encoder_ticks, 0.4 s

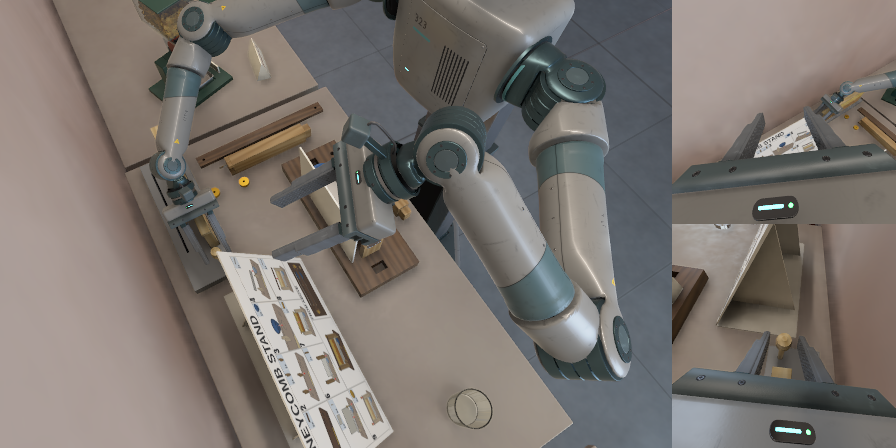R joints 68 38 -97 72 -54 39 -71, 698 -134 129, 12 69 -71, 98 -19 -1, 51. L joints 87 43 -47 122 -103 89 39, 618 136 639, 63 -44 -64, -58 -82 0, 73. Torso joints 924. Base. Camera 728 370 1178, -28 -32 -91, -76 65 1
2826,2477,943,2871,1435,2497,1237,51,3040,2536,1516,3438,871,3057,2492,73,924,0,0,2048

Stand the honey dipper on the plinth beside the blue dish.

2828,2477,942,2872,1435,2498,1240,22,3040,2536,1516,3438,871,3057,2492,73,924,0,0,2048
